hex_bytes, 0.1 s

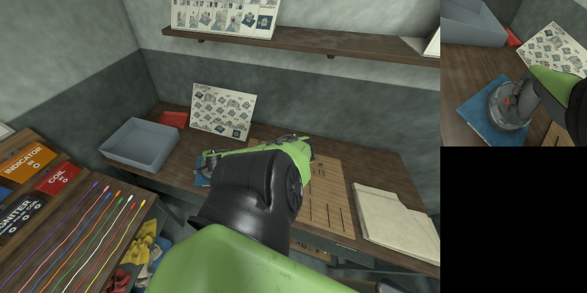R -62 672 397, -1 100 3, -27 -3 96, 0, tips 18 36 106, 18 56 108, 7 45 64, -10 42 56. Base. Head -66 52. Camera 767, 0 79 61, 100 0 0

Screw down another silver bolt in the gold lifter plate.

8057FF80080580681EFFF8007DA80D7FA83381A8008008008007F4800800800800800800
